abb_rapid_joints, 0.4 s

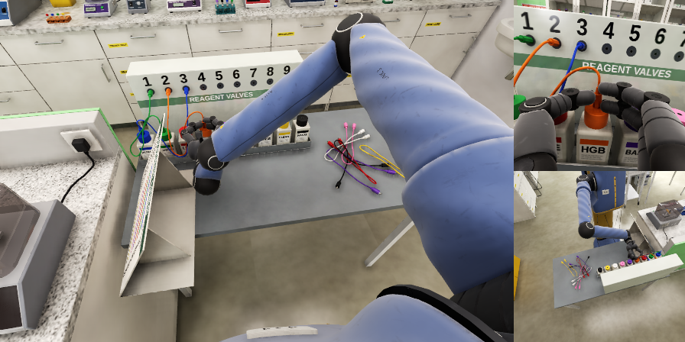R joints 89 18 -126 112 -34 -106 -114, 837 -15 959, 99 -10 3, -10 -99 4, 5, tips 0 -17 159, 15 7 161, -15 12 160. Torso joints 697. Base. Camera 129 -23 1509, 62 -16 -77, -25 -97 0
MoveAbsJ [89.4,18.0,-125.5,112.3,-34.2,-106.1,-113.9], vmax, fine, tool0;
g_MoveTo 4.9;
Set_thumb [0.0,-17.5,158.6];
Set_index [15.2,7.4,161.2];
Set_middle [-15.2,12.4,159.8];
Set_torso [697.4];
Set_base [0.0,0.0,0.0];

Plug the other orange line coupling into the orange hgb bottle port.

MoveAbsJ [89.5,18.1,-125.4,112.5,-34.4,-106.0,-114.0], vmax, fine, tool0;
g_MoveTo 0.0;
Set_thumb [0.0,-9.5,154.6];
Set_index [15.2,-0.6,156.2];
Set_middle [-15.2,6.2,156.8];
Set_base [0.0,0.1,0.0];
